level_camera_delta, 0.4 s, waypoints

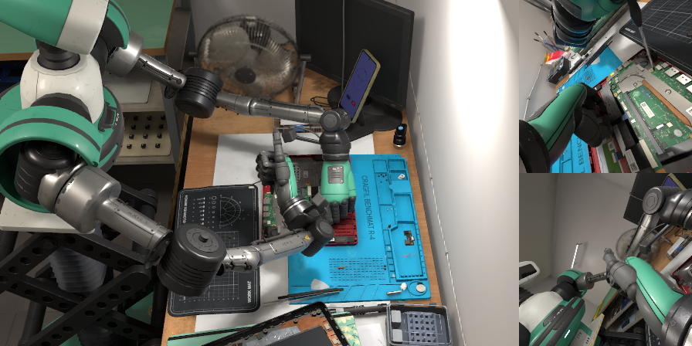R -89 1026 1160, -90 -35 27, 34 -17 92, 0, tips 54 100 77, 23 46 56, 5 44 53, -12 42 46, -29 40 44. L 86 1236 1175, 0 100 1, 3 -1 100, 1, tips 18 -35 106, 18 -59 108, 7 -43 74, -10 -40 65, -21 -39 59. Base. Camera 1246, -4 68 73, 100 6 0

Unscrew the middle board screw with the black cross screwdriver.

R514499527501571501500t501500500i500501500m500501500r500501502l500500502 L499506501501500500502i499496503m500500501r500500500l501501499 B500500500
